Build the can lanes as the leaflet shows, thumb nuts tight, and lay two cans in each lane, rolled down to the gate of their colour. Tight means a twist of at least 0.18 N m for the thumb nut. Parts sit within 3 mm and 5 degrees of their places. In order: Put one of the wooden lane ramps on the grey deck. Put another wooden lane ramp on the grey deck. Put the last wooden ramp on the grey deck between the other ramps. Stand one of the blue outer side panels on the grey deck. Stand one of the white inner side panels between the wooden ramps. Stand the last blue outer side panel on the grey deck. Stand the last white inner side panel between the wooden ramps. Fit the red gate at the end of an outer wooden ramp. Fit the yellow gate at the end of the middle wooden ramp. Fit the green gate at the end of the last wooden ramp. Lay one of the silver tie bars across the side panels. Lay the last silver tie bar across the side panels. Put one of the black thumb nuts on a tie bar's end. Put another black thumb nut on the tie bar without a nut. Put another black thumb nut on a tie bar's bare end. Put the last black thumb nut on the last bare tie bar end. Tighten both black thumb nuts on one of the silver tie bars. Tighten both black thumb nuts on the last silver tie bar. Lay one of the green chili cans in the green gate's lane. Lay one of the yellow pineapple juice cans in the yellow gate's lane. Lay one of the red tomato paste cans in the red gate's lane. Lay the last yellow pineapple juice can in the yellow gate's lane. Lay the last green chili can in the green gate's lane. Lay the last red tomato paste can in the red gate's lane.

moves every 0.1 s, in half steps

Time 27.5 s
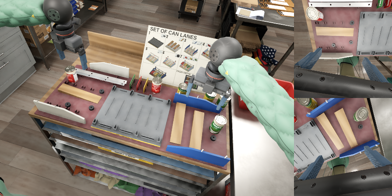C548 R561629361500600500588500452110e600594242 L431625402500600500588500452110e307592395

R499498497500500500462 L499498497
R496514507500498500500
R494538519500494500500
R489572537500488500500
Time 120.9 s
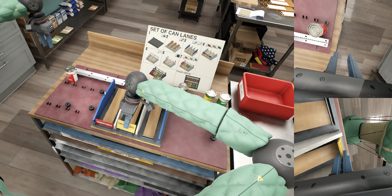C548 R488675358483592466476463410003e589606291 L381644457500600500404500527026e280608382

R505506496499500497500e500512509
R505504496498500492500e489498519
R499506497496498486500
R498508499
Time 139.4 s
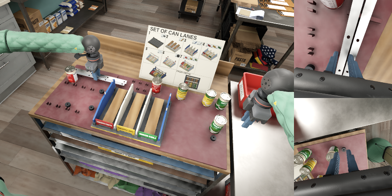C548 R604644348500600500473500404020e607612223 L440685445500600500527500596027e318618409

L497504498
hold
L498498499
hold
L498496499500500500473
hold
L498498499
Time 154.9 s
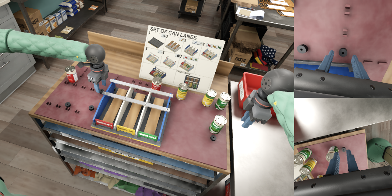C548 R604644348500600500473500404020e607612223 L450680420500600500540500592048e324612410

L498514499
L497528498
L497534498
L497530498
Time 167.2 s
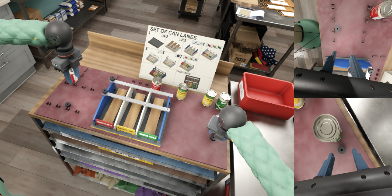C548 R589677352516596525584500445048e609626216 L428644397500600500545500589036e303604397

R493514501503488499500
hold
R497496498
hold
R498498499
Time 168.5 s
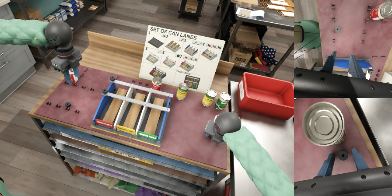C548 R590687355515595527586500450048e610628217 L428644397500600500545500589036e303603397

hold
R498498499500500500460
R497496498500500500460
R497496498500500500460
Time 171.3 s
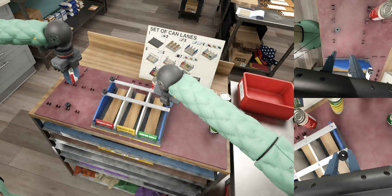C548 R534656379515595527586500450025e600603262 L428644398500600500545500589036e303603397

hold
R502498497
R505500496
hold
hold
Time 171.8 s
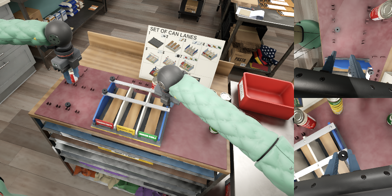C548 R534656379515595527586500450025e600603262 L428644398500600500545500589036e303603397

hold
R499514497500506500500
R499528497500510500500
R499528497
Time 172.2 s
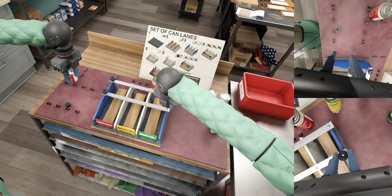C548 R534660379517595526584500446025e600604263 L428644398500600500545500589036e303603397

R499516497
R500510496
R500508496
R499508497
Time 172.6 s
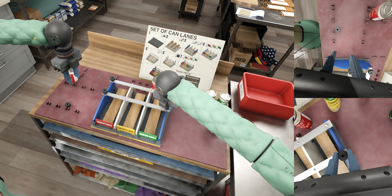C548 R534663379517595526584500446025e600605263 L428644398500600500545500589036e303603397

R499508497
hold
hold
hold
R500498496500500500511
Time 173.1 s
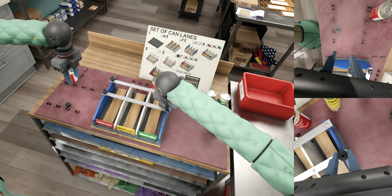C548 R534664379517595526584500446025e600606263 L428644398500600500545500589036e303603397

hold
hold
R501496498
hold
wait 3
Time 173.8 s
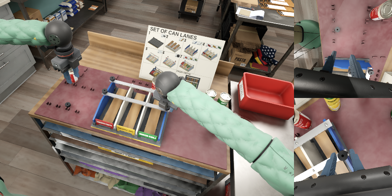C548 R534664379517595526584500446036e600606263 L428644398500600500545500589036e303603397

R499470497e494486506 L483496518
R495444497e490474506 L465496542
R471438502497498501500 L443498569
R442454506496496503504 L431498587
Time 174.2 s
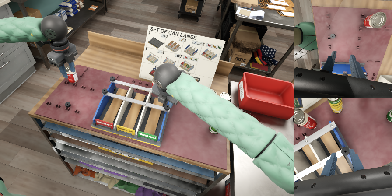C548 R530654379516595525585500447036e599601264 L419644408500600500545500589036e297607395

R405476514494492503500 L423498601e453536481
R381498516493488505500 L423498601e461526480
R365510517492488507500 L423496601e466528483
R361516516492488507500e443486610 L423496601e473528487
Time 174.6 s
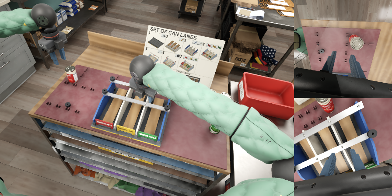C548 R505654383511597521588500453040e591596280 L403644430500600499545501589036e287615390

R363516516491488504500e438488612 L422496599e478524490
R363514516491488504500e433492612 L424494600e483518493
R363516516492488507500e429500612 L429494591e491512495
R362518517492488507500e423504610 L439494581
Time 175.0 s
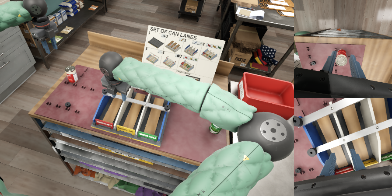C548 R476658386507599515592500461040e576593302 L386644450500600499545501589036e282619387

R365518517491488504500e417508607 L455494560
R366518515491486504500e412512605 L472496537
R369524514493486505500e410520601 L487496516
R369534514493488505500e407526597
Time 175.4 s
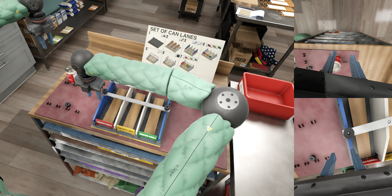C548 R447664390503600508595499470040e558593323 L380644458500600500545500589036e281620386

R375546515491490504500e405536593
R375554515491488504500e398544592
R388554513494490503500e408546579 L501496498
R398552510494490503500e414546569
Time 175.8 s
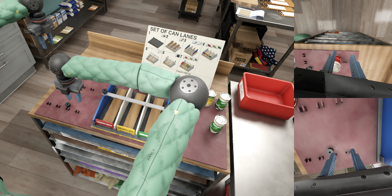C548 R422675393501600502597500477040e538599340 L380644458500600500545500589036e281620386

R425538507
R454522504497496501500
R477508501499498502500
hold
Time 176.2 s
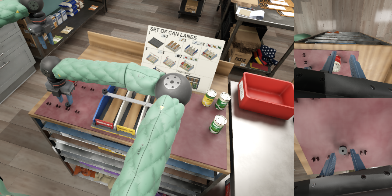C548 R412680394500600500598500480040e528604346 L381644458500600500545500589036e281619386

hold
hold
hold
hold
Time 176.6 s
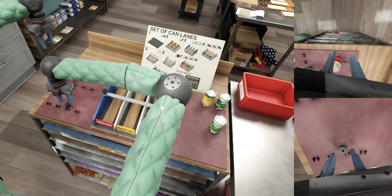C548 R412680394500600500598500480040e528604346 L380644458500600500545500589036e281620386

L502496497
L505496496
hold
hold
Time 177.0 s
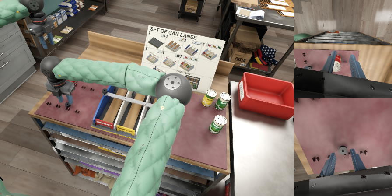C548 R412680394500600500598500480040e528604346 L381644458500600500545500589036e281619387

hold
R501514498
R503530499
R503534499
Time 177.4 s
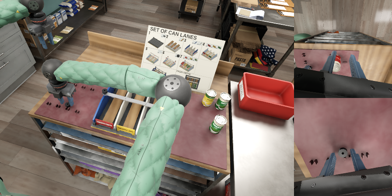C548 R413684394500600500598500480040e528606347 L381644458500600500545500589036e281619387

R501526498 L502496497
R499514497
hold
hold
R502496497500500500460
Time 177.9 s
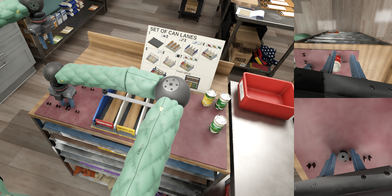C548 R413687394500600500598500480040e528608348 L381644458500600500545500589036e281619387

hold
hold
hold
hold
hold
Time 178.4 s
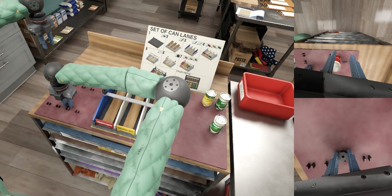C548 R413687394500600500598500480023e528608348 L381644458500600500545500589036e281619387

R501472498
R505444498
R526424498e517470482
R554420498
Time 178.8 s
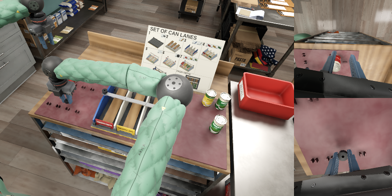C548 R415678395500600500598500480023e530603345 L381644458500600500545500589036e281619387

R585422499
R607432500
R615440502
R618444502e570492448
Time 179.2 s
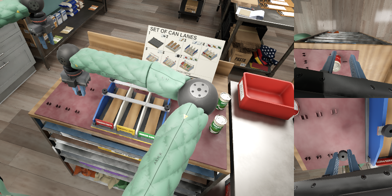C548 R432665395500600500598500480023e546599334 L381644457500600500545500589036e281619387

R618450502e571492443
R624456500e568500444
R625472501e569516447
R627486502e566522447
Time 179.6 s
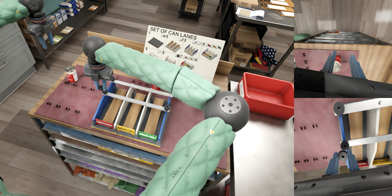C548 R461656397500600500598500480023e562597321 L381644457500600500545500589036e281620386

R630496501e564526446
R628500500e557524447
R630500501e554526448
R630500501e549526449
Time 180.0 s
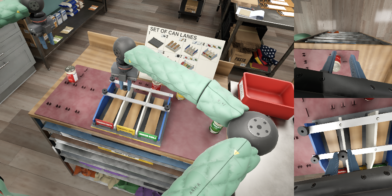C548 R489656398499600500598500480023e577602307 L381644458500600500545500589036e281620386

R625500501e544528454
R627500502e539526455
R627500502e535524458
R630500501e531524460
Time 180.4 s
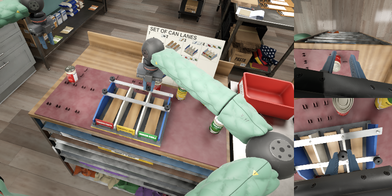C548 R512656399500600500598500480023e587606295 L381644458500600500545500589036e281620386

R618500502e525522468
R603500500e519518474
R576498499
R551496499
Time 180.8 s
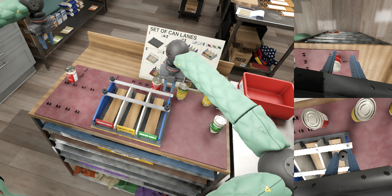C548 R537657401499600499598500480023e592609287 L381644458500600500545500589036e281620386

R526498498
hold
hold
R499496497
hold
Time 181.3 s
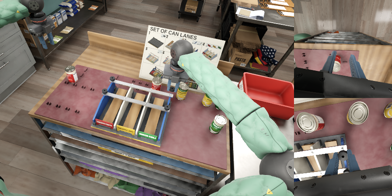C548 R540657401500600500598500480023e593610286 L381644458500600500545500589036e281620386

hold
R499514497500496500500
R499528497500492500500
R501528498
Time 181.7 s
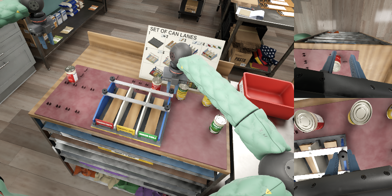C548 R540661401500600499599500484023e593611286 L381644458500600500545500589036e281620386

R502516497
R500510496
R500508496
R499506497
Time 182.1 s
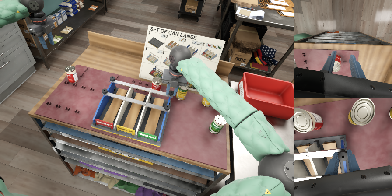C548 R540664401500600500599500484023e594613286 L381644457500600500545500589036e281620386

R499506497
hold
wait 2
R502498497500500500513
hold
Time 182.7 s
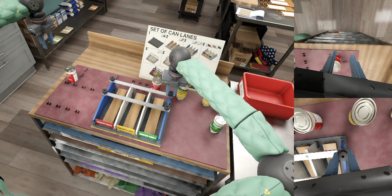C548 R540664401500600500599500484023e594613286 L381644458500600500545500589036e281620386

hold
hold
hold
hold
R499496497500484500500 L517498489500482500500
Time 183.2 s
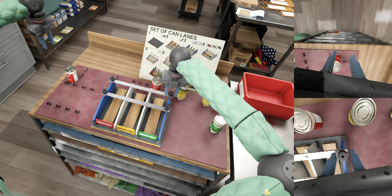C548 R540665401500600499599500485036e594613286 L381644457500600500544500590036e281620386

R499496497500468500500 L538502480500460500500
R502498497502466501500e497506510 L562504470500436500500
R502498497502472501500 L578506463500418500500
R502496497500484500500 L584506460500410500500e550470530
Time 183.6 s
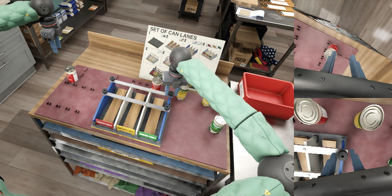C548 R540664401500600500600500507036e594614286 L395646452500600500495500600036e286617390

R499498497 L584508460501408498500e551468528
L585508458501406498500e556470531
L585510458500404500500e562470532
L585508458500406500500e565470531
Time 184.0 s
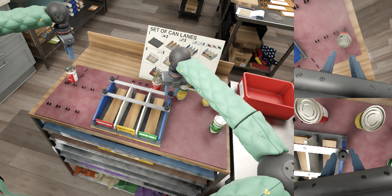C548 R540665401500600499600500508036e594614286 L413649444500600500432500574036e296610395

L587508459500406500500e568470531
L587508459500404500500e570468530
L590508458500400500500e578464529
L590508458501402498500e579464526
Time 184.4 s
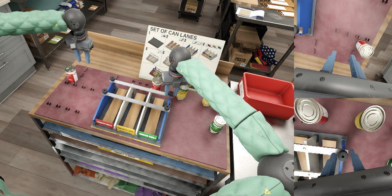C548 R540665401500600499600500508036e594614286 L432651436500600500401500513036e309603400

L590508458501402498500e583462523
L589508456500402500500e586464523
L588508457500402500500e591464521
L590510458500402500506e594460516
